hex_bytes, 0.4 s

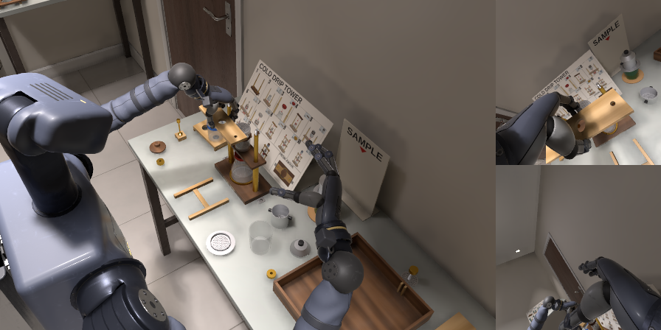R 90 681 628, -70 5 71, 63 -43 65, 96, tips 15 -12 123, 21 106 124, 4 106 125, -13 107 122, -28 104 102. L -78 943 1068, 0 100 0, -85 0 -53, 50, tips 15 -14 124, 24 -79 125, 7 -79 125, -10 -42 56, -22 -41 51. Base. Camera 1251, 0 73 68, 100 0 0

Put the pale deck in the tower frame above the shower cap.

80080080080080080000080080080080080080080080080080080080080080080080151F6F57F48017EEA2D800800800800800800800800800800800800800800800800800800
